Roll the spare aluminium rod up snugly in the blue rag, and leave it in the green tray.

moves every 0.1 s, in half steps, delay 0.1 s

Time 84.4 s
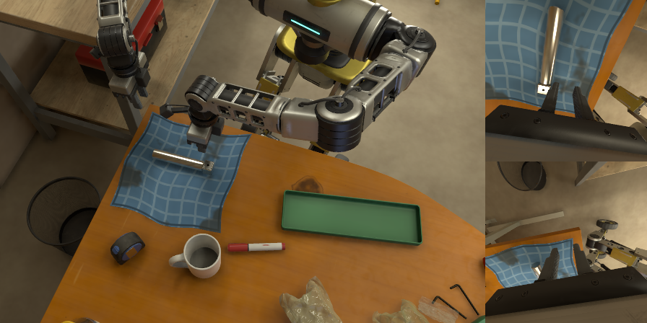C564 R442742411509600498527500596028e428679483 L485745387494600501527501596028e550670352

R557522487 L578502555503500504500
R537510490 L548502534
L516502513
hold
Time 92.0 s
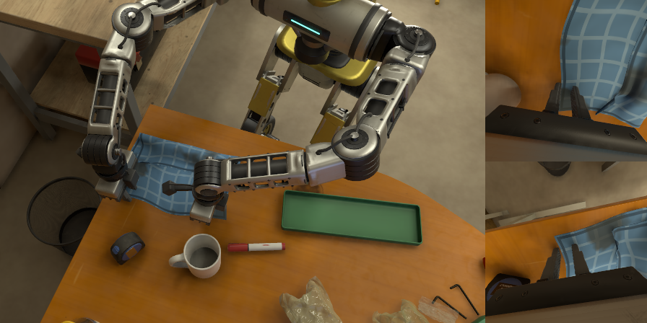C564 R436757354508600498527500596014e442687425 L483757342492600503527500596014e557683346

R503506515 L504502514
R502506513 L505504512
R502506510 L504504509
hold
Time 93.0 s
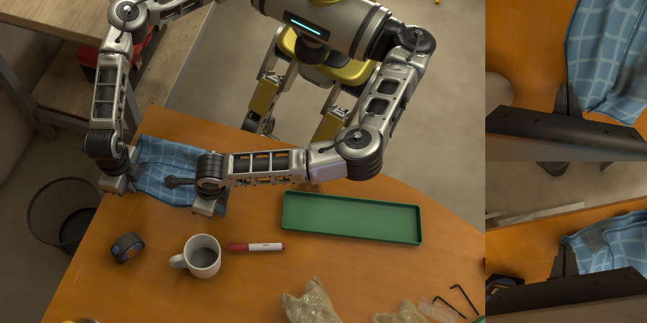C564 R437754358508600498527500596002e438683431 L484754346491600503527500596002e559680345

R510420532e482452538 L509424530
R513426548e478452554 L513430543
R516436563e475460564 L517440559
R521450572e475470573 L520452569
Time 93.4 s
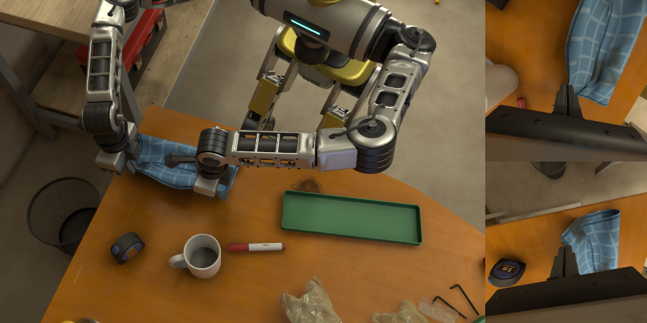C564 R439738367508600497527500596002e434674442 L486738354491600503527500596002e562670345

R523464580e478478576 L522464575
R523480585 L523480580
R524492587 L524492583
R526504588 L523504585
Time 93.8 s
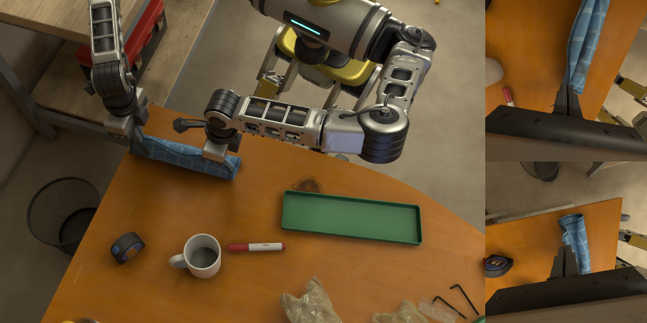C564 R444731384508600497527501596002e429671459 L491731371491600502527500596002e562664346

R524518587 L524516583
R522536582 L522530575e479492514
R520550574 L519544567
R516566556 L515562553
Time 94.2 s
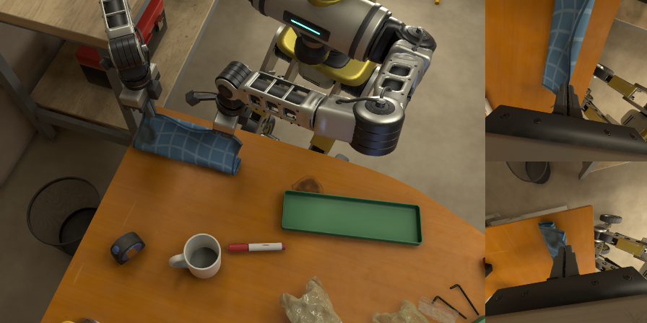C564 R449736402508600498527500596002e427675475 L495736388491600502527500596002e558663349

R511576535 L511574535
R504570514e498516504 L504568514500500500500
R499556502500500500522 L502552501500500500522
R500528504 L502528505
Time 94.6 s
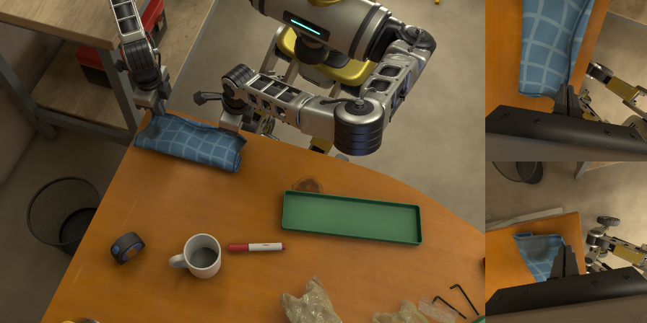C564 R451751409508600498527500596002e427680477 L497750394492600503527500596002e553670350

R504508514 L504506514
R503498511
hold
L500500500
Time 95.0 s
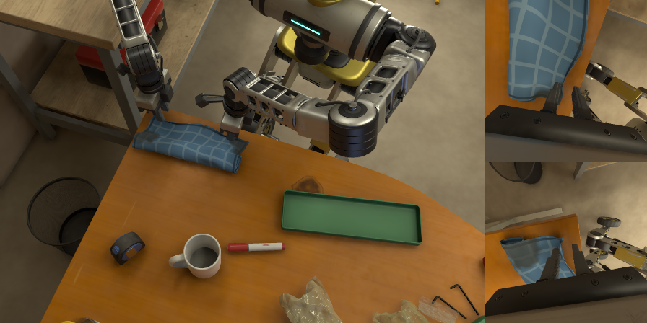C564 R451753411508600498527500596024e427680479 L498752396492600503527500596024e552670351

hold
hold
hold
R497464505500500500504 L498468504499500497504
R492430511 L493438505499500497540
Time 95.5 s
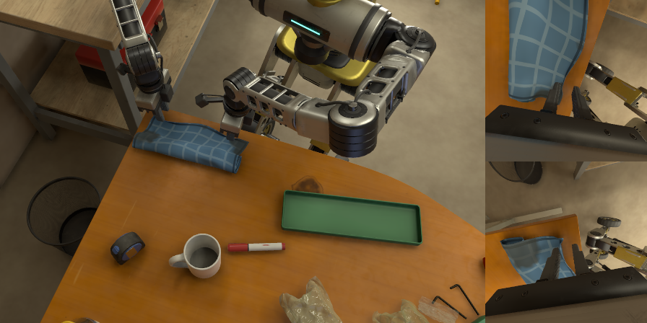C564 R451750411508600498527500596026e427680480 L498750396492600503527500596028e553668351

R471424512 L473438495497500496538
R449436507 L453456482498500495500
R433450503 L440476473498500495500
R426458504 L434488467500500496500
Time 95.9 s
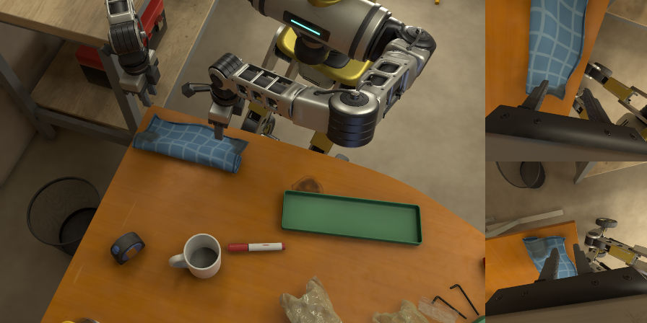C564 R441736413508600498527500596028e428678486 L489739393496600501527500596066e549666354

R422462502 L432494466500500496500
R420462501e502486501 L432494466497500496500
R420462501 L432494466497500496500
R428464500 L435496468
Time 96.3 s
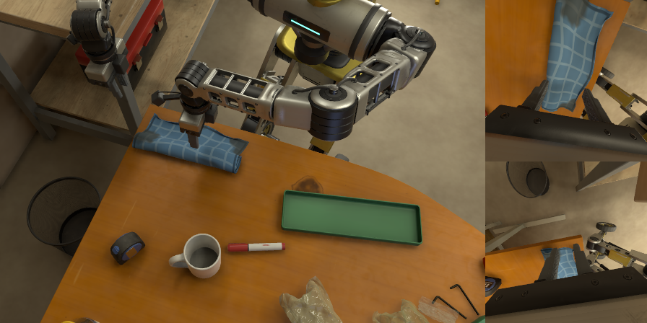C564 R424727413508600498527500596028e429676486 L474738386500600501527500596066e541670360

R457478500 L458498480
R487492500
hold
hold
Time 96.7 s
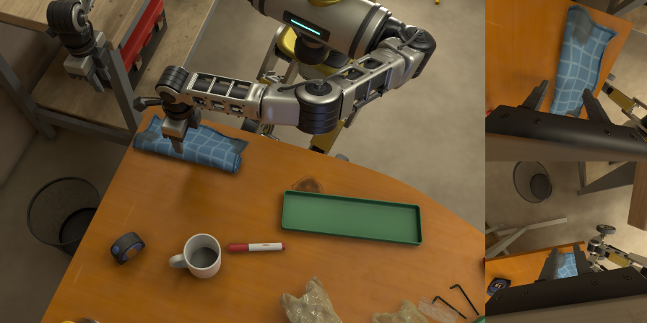C564 R418724413508600498527500596028e429675485 L469738383500600501527500596066e538672363

hold
hold
L499542497500496500500
L498582495500492500500
L499584497
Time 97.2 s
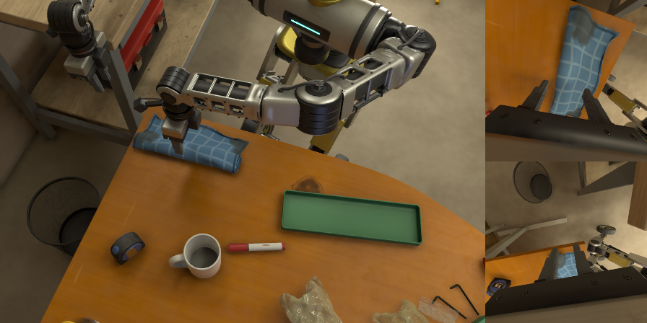C564 R418724413508600498527500596028e429675485 L469744383500600500525500597066e537677363

L500562500
L500534500
hold
hold
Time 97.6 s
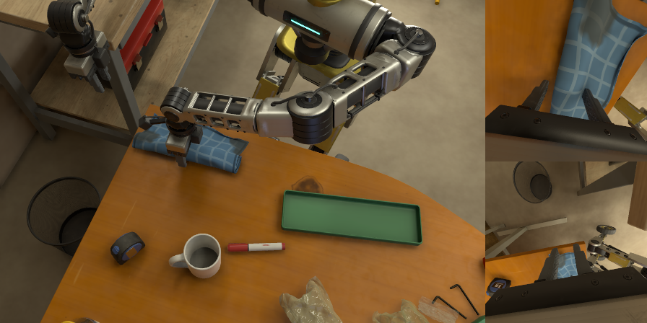C564 R418724413508600498527500596028e428675485 L469755382500600500524500597066e536681363

L502500501500500500460
L500500500500500500460
L500500500500500500460
L500500500500500500490
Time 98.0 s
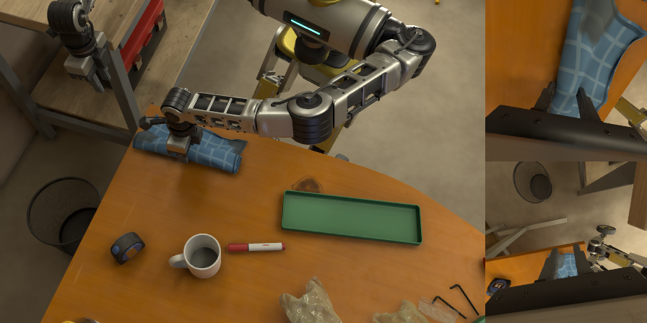C564 R418724413508600498527500596028e429675485 L469755382499600500524500597030e536681363

L500500500500500500490
L500500500500500500490
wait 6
L500492500
L500452500
L501410498500498500500
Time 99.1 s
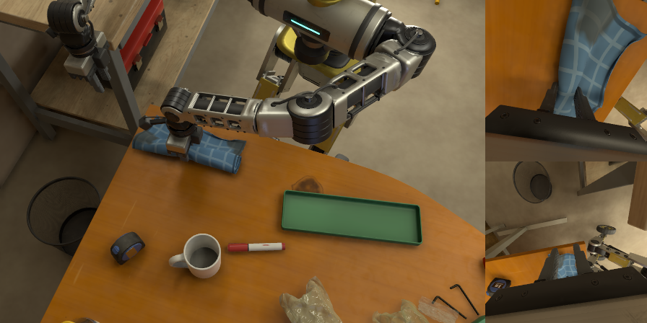C564 R418724413508600498527500596028e428675485 L469754383500600500524500597030e536679363

L510392494500496500500
L523396487
L549420472499496497500e548444469
L574450458e568454452
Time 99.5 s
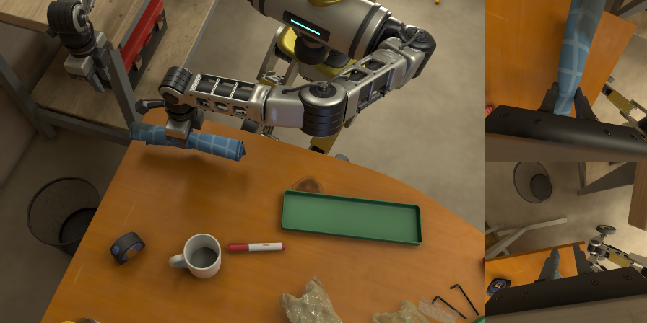C564 R418724413508600498527500596028e428675485 L472732380499600500522500598030e543667359

L589476447500498500500e585470441
L594492446500498500500e592482442
L597500445501496498500e592490449
L597502445e595494457
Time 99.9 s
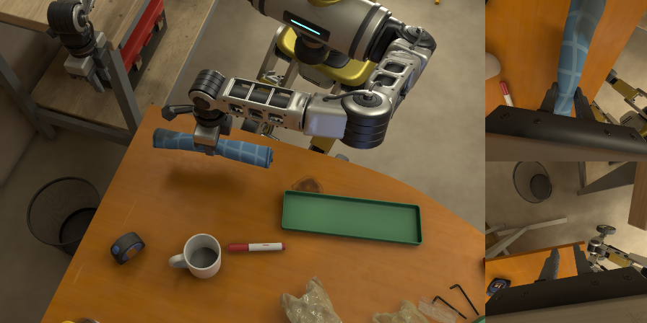C564 R418724413508600498527500596028e429675485 L492727369499600500520500598030e563662347

L595502444501498498500e598498464
L595500444500498500500e599500471
L595500444500496500500
L594500446
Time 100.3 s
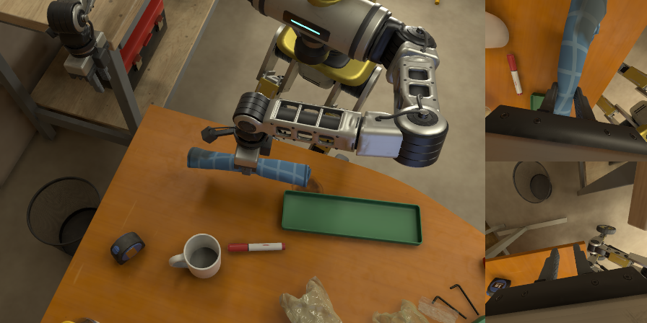C564 R418724413508600498527500596028e429675485 L513728357499600500517500598030e586662340

L594500446499498497500
L594498446499498497500
L594498446501496498500
L594500446e598516516
